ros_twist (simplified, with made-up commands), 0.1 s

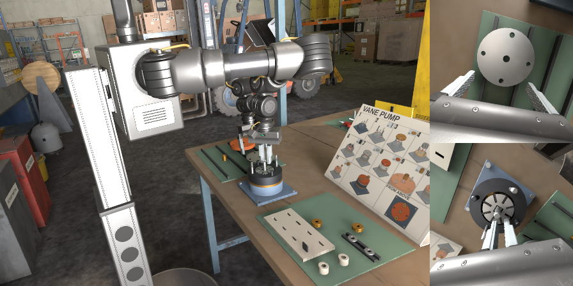R 416 -199 106, 0 0 -100, -63 78 0, 14. L 526 44 40, -2 -24 -97, -100 10 0, 110. Base. Camera -148 -1005 575, 39 85 -37, 89 -45 -11

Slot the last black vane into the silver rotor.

right_twist: {linear: {x: 0.001, y: -0.006, z: 0.164}, angular: {x: 0.00, y: 0.00, z: 0.00}}
right_gripper: {position: 0.014}
left_twist: {linear: {x: 0.000, y: 0.000, z: 0.000}, angular: {x: 0.00, y: 0.00, z: 0.00}}
left_gripper: {position: 0.110}
cmd_vel: {linear: {x: 0.000, y: 0.000}, angular: {z: 0.00}}
